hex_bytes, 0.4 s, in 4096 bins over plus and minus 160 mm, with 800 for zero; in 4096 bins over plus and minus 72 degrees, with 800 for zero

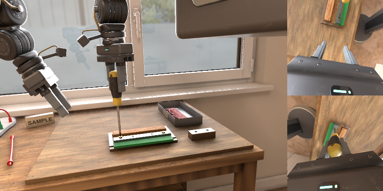R -82 109 591, 0 100 0, -71 0 71, 33. L -229 158 559, 47 88 10, 21 0 -98, 56. Camera 1048, -1 23 97, 100 5 0

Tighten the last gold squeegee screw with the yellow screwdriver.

8007EF8028007FECFEFD58008008008008008007E7
